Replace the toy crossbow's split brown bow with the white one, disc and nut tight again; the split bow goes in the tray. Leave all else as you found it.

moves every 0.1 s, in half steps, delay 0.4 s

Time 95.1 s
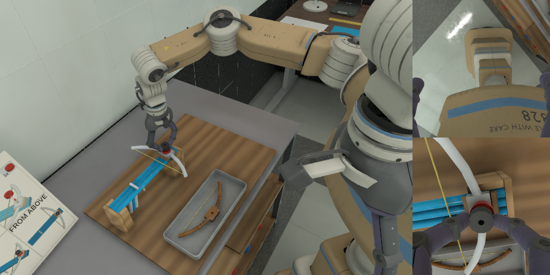C545 R458673416500600499585500553021t500481645i500518646e508586428 L534582294500600500474500596126t500575646i500426647e589521264

R504496498500610500500e498496495
R504496498500612500500
R504496498500614500500e498498496
R504498498500612500500
R504496498502610499500e495500494
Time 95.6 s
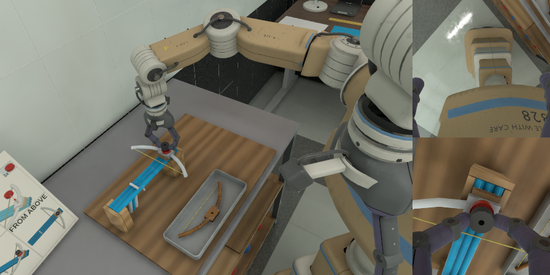C545 R458673416500600499589500455021t500481645i500519646e508586428 L534582294500600500474500596126t500575646i500426647e589521264

R505496498500614500500
R504496498500612500500e498502495
R504498500500610500500
R504496498500612500500e497500497
R504496498500610500500e497496493
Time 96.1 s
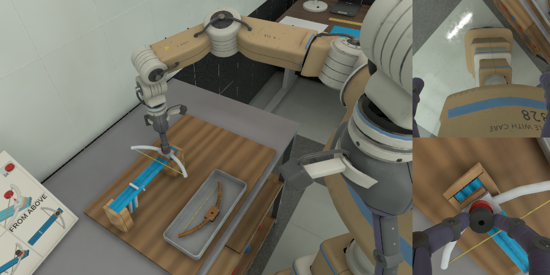C545 R458673416500600500507500400021t500481645i500519646e508586428 L534582294500600500474500596126t500575646i500426647e589521264

R504496498500610500500
R504498498500610500500e497502497
R504498498500614500500
R504496498500612500500e498500495
R504496498500614500500
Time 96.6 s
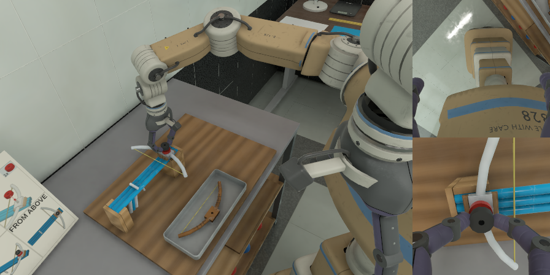C545 R458673416500600500419500441021t500481645i500519646e508586428 L534582295500600500474500596126t500575646i500426647e589521263

R504496498500614500500
R504498498500604500500t500515494i500477490
R504496498500564500500t500505499i500492498
R504494498500524500500t500499500i500501500
Rt500497500i500503500
